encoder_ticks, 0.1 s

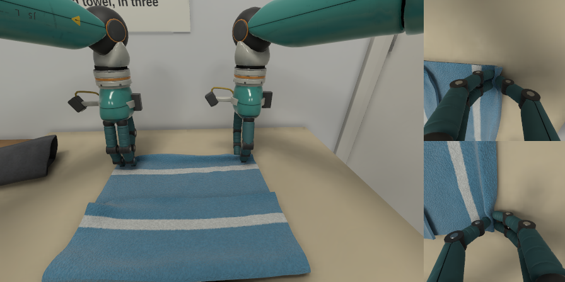R joints 84 24 -72 45 84 -82 40, 582 -93 818, -6 2 -100, 100 -5 -6, 4, tips 0 -15 146, 12 5 147, -12 7 147. L joints 83 33 -77 55 -92 80 39, 573 152 819, -7 1 -100, 100 2 -7, 2, tips 0 10 146, 12 -9 147, -12 -9 147. Torso joints 476. Base. Head -3 29. Camera 198 -5 1056, 88 -4 -48, -5 -100 0
3004,2316,1229,2559,3004,1116,2507,4,0,-15,146,12,5,147,-12,7,147,2995,2428,1174,2669,1000,2963,2492,2,0,10,146,12,-9,147,-12,-9,147,476,0,0,2048,2015,2373

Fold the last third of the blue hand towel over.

3004,2316,1229,2558,3003,1117,2505,0,0,0,140,12,-6,142,-12,-4,142,2995,2429,1173,2669,998,2960,2492,0,0,-5,140,12,4,142,-12,3,142,475,0,0,2048,2016,2373
